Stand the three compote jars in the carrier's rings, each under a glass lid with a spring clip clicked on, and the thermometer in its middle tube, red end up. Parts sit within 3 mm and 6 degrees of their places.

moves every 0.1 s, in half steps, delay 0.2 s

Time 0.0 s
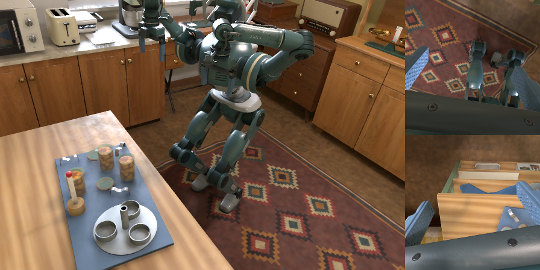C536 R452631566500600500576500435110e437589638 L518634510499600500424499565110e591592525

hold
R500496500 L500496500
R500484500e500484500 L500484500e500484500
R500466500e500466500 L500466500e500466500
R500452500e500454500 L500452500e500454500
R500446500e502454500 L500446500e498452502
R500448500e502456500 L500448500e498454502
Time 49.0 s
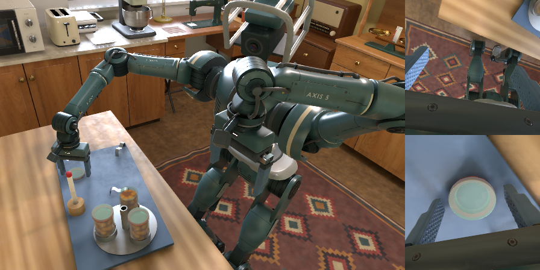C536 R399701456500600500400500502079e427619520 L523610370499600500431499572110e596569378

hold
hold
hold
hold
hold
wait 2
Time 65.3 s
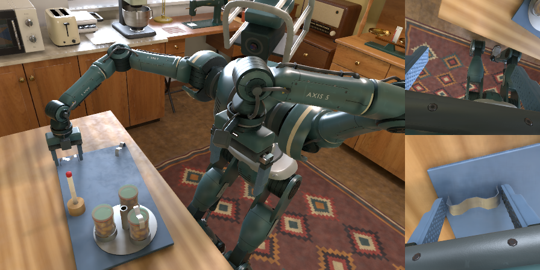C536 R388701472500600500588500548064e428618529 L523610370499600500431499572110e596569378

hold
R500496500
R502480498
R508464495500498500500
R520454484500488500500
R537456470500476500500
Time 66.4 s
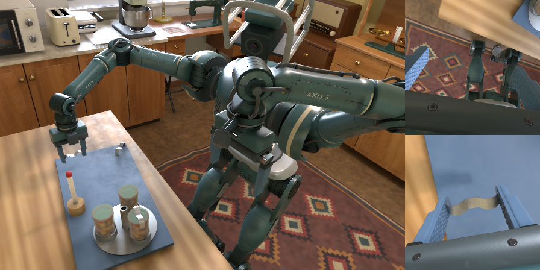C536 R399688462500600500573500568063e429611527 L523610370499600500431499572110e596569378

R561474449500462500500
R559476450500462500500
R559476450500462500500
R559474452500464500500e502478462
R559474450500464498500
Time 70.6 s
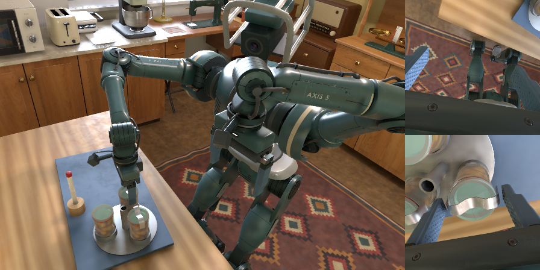C536 R454680418500600500453500588075e434606488 L523610370499600500431499572110e597568378

R500460500
R500440504
R499432508500500500508
R497450526500506500500
R495478545500512500500
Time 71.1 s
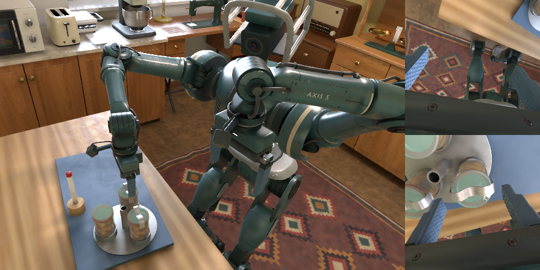C536 R454669418500600500453500588079e434601490 L523610370499600500431499572110e597568378

R491506569500518500500e487492564
R487524588502522500500
R486532600500524500500
R485534602500524500500
R481534603500524500500
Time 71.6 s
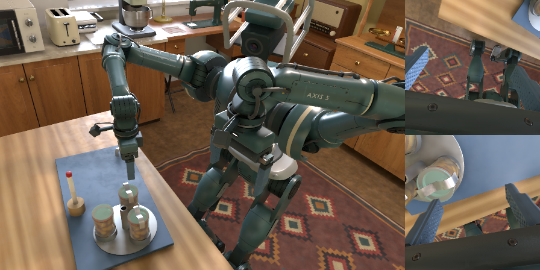C536 R452670437500600500468500595083e431600508 L523610370499600500431499572110e596569378

R476534601502524500500
R472534599502524500500
R466534598502524500500e515532609
R460534597502526500500e525532604
R458534595500524500500
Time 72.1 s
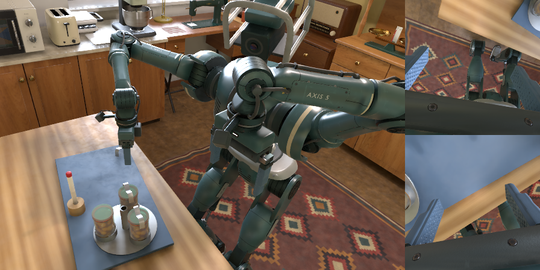C536 R445678464500600500490500599083e431608536 L523610370499600500431499572110e597569378

R455534593500524500500
R451532592502524500500
R454530583502522500500
R463528570502520500500
R475528547502516500500
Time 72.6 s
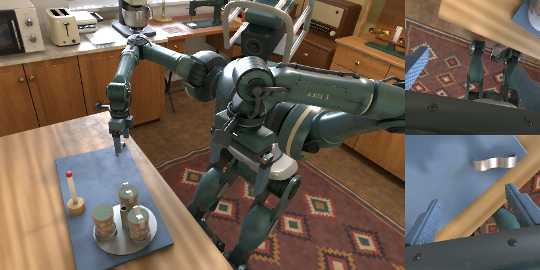C536 R433687487500600500511500599083e442620561 L523610370499600500431499572110e596569378

R486528524500510500500
R495518507500504502500
hold
hold
R500500500
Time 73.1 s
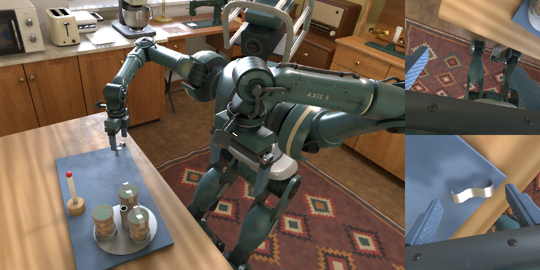C536 R430692494500600500519500598083e446623566 L523610370499600500431499572110e596569378

R500504500
R502520498
R502536498
R502540498
R500532500
R500518500
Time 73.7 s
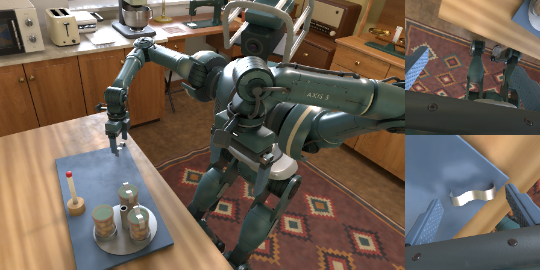C536 R430697494500600500519500598083e444623564 L523610370499600500431499572110e596569378

hold
hold
R500500500500500500469
hold
hold
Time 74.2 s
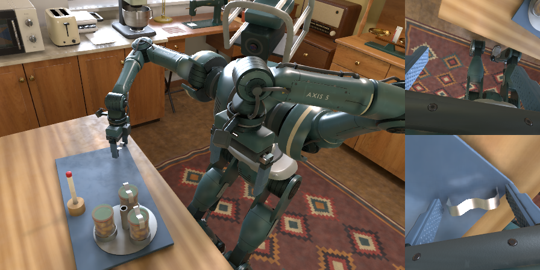C536 R430700494500600500519500598082e444623564 L523610370499600500431499572110e596569378

hold
hold
hold
R500496500
R500478496
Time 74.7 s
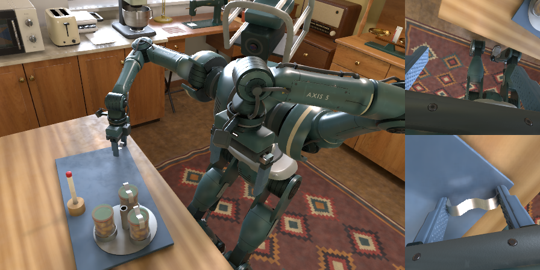C536 R430701494500600500519500598063e444623564 L523610370499600500431499572110e596569378

R501460488
R504452461500494500500
R509454433500486500500
R510458406500480500500
R511464394500480498500e447470401
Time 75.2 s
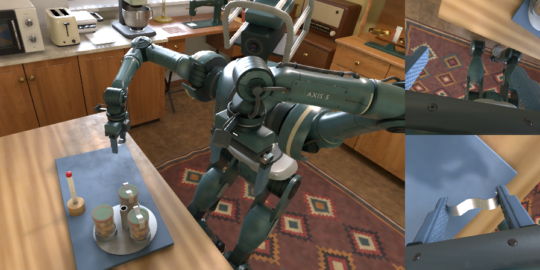C536 R431691486500600500515500599063e440620559 L523610370499600500431499572110e596569378

R512468388500480498500
R512470388498480500500
R512468388498478500500
R513468390498478500500
R513468390500478500500
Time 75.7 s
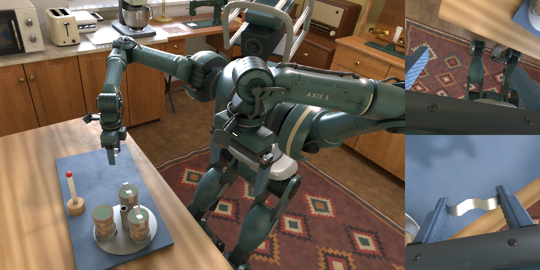C536 R434683458500600500496500600063e429612531 L523610370499600500431499572110e596569378

R513470390500480500500
R513468390498480500500
R512468388498480500500
R513470390500480500500
R513470390500478500500e529488396
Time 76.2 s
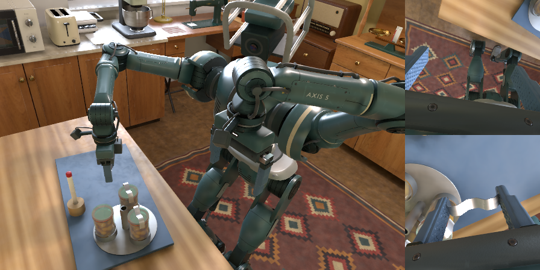C536 R437674428500600500477500597063e430608502 L523610370499600500431499572110e596569378

R511468392498478500500
R511470396498480500500
R509488415498482500500
R505506435498484502500
R500524464498488502500
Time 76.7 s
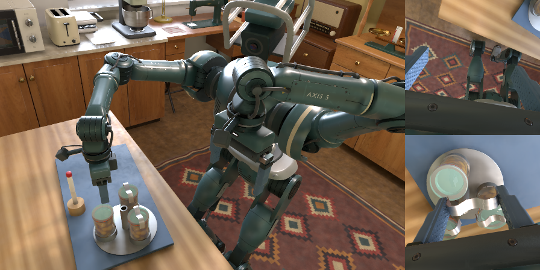C536 R441668401501600501459500591063e439607476 L523610370499600500431499572110e596569378

R500532484500490500500
R500524496
hold
hold
hold
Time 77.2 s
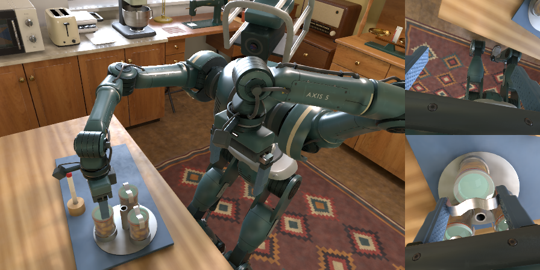C536 R441673396500600500453500588063e442611471 L523610370499600500431499572110e596569378

hold
R498512500
R496522502
R496530502
R498528500
R500524500
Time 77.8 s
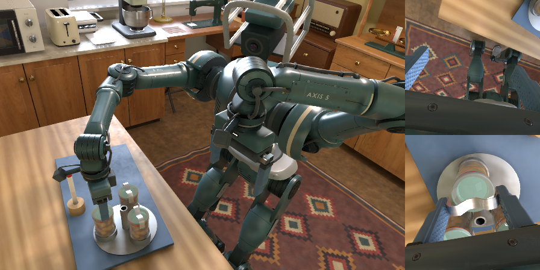C536 R441676396500600501453500588063e442613471 L523610370499600500431499572110e596569378

R502518500
R500518500
R500518500
R500524500500500500500
R500530500
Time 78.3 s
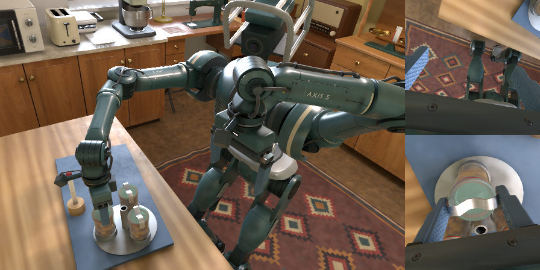C536 R441680396500600500453500588063e442615471 L523610370499600500431499572110e596569378

hold
hold
hold
R500516500
R500504500500500498512
R500502500
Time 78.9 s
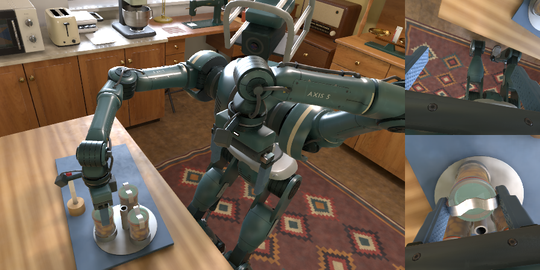C536 R441680396499600500453500588063e442615471 L523610370499600500431499572110e597569378

hold
R502498500500500500500
R500494500
R500480500
R500462500
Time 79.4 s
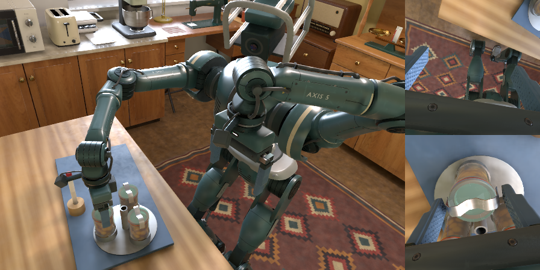C536 R441680396500600500453500588075e442615471 L523610370499600500431499572110e596569378

R498438502
R494420505500500500471
R480416516
R465426528
R444450542
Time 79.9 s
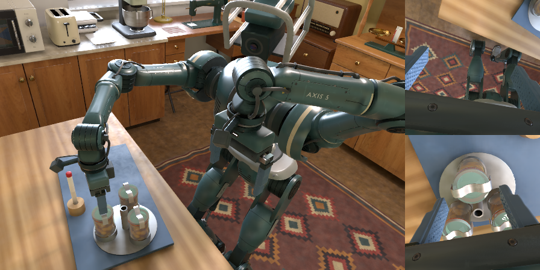C536 R439664398500600500453500588059e441607473 L523610370499600500431499572110e596569378

R429472552500498500500
R422490558
R422496558500498500500
R431502551
R444504540
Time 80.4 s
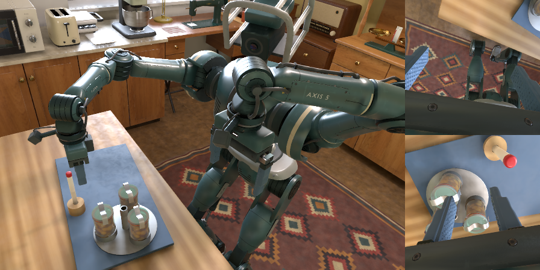C536 R421656411500600500452500588046e436604485 L523610370499600500431499572110e596569378

R466514524
R485520512
R494516505
hold
R500500500500498500500
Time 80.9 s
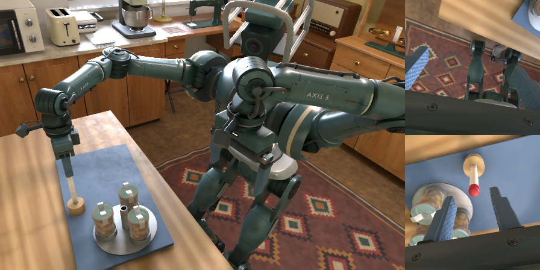C536 R413659417500600500452500588046e433607489 L523610370499600500431499572110e597569378

hold
hold
R500512500
R502526500e498504500
R500538500
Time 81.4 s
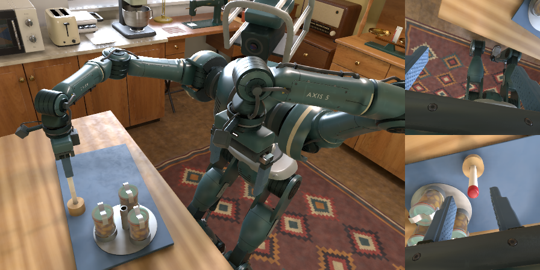C536 R413660417500600500451500587046e433607489 L523610370499600500431499572110e596569378

R500538500
R500534500
R500522500
R500510500
R500504500
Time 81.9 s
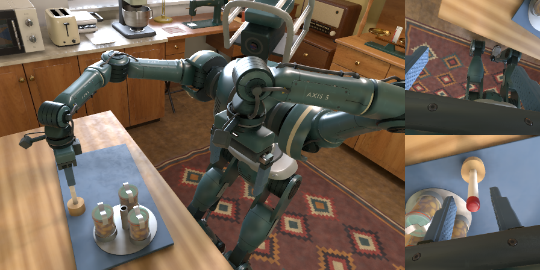C536 R413669417500600500451500587046e433610489 L522610370499600500431499572110e597568378

hold
R500500500500500500464
hold
hold
hold
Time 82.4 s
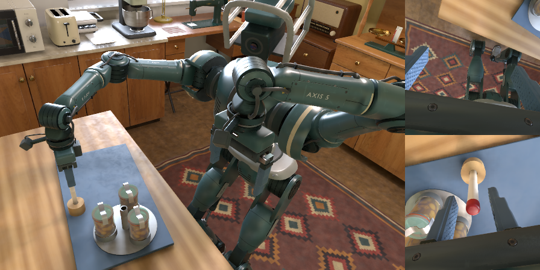C536 R413669417500600500451500587032e432610489 L523610370499600500431499572110e597568378

hold
hold
R500496500
R500480500500500500495
R500458500
R504432500
